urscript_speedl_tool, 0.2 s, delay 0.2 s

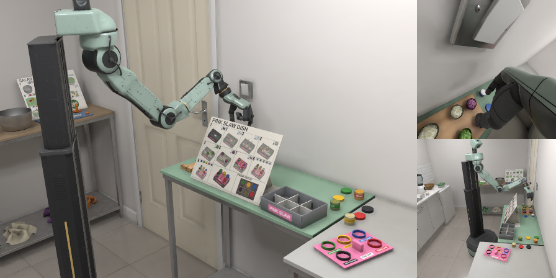R 137 699 2208, 2 100 -1, 95 -3 -32, 36, tips 20 18 149, 20 93 150, 8 52 90, -13 48 80. Base. Camera 891, -1 33 94, 100 4 0

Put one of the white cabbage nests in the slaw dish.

speedl(in_tool([0.000, -0.003, 0.088, 0.00, 0.00, 0.00]), a=5)
rq_move(175)
set_thumb([0.000, 0.000, 0.000])
set_index([0.000, 0.000, 0.000])
set_middle([0.000, 0.000, 0.000])
set_ring([0.000, 0.000, 0.000])
set_base([0.000, 0.000, 0.00])
